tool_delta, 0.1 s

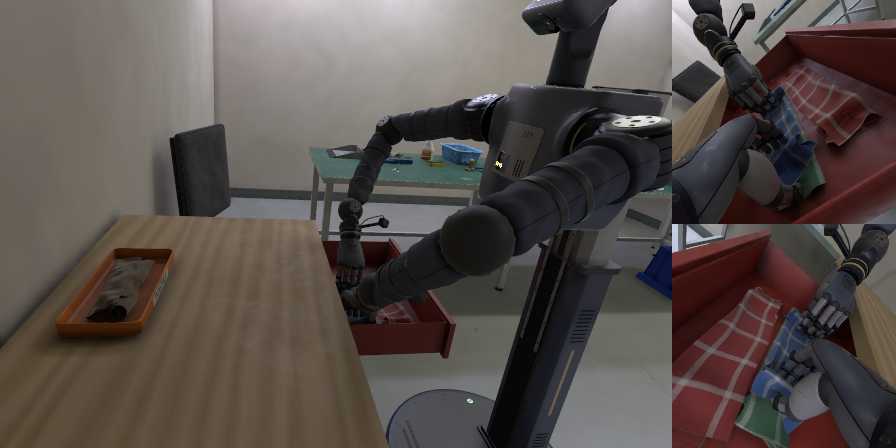R 104 576 1015, 0 100 -2, 11 -2 -99, 16, tips 15 29 124, 21 62 125, 4 59 125, -13 56 122, -28 61 109. L 119 578 839, -2 99 17, 10 17 -98, 58, tips 15 -10 124, 21 -84 125, 4 -84 125, -13 -84 122, -28 -86 109. Base. Camera 1279, 3 36 93, 100 -9 0

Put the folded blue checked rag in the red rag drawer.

R500501500500500500493t500504500i500496500m500495500r500494500l500495500 L500501501500500500501t500501500i500500500m500500500r500501500l500500500 B500500500
